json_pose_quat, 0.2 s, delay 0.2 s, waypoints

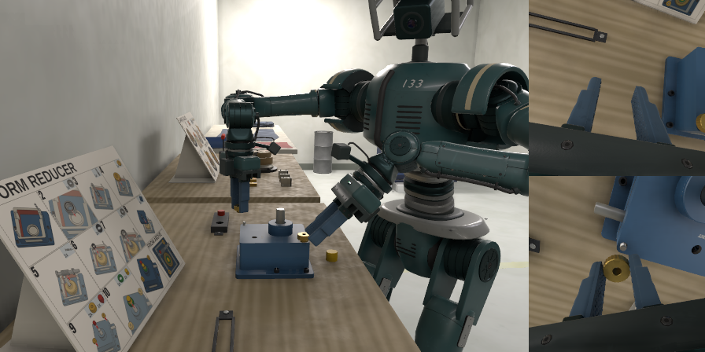R 458 -135 117, 0 -1 -100, 0 100 -1, 27. L 472 162 135, 61 -36 -70, -50 -86 0, 35. Base. Camera 958 761 392, -52 -83 -20, -85 53 1
{"right": {"position": [0.458, -0.135, 0.117], "rotation": [0.002, -0.001, -1.000, 0.007], "gripper": 0.027}, "left": {"position": [0.472, 0.162, 0.135], "rotation": [0.102, 0.891, -0.241, 0.370], "gripper": 0.035}, "base": [0.000, 0.000, 0.000]}

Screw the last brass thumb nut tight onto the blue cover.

{"right": {"position": [0.451, -0.127, 0.113], "rotation": [0.001, -0.001, -1.000, 0.002], "gripper": 0.000}, "left": {"position": [0.471, 0.162, 0.135], "rotation": [0.101, 0.891, -0.242, 0.371], "gripper": 0.036}}
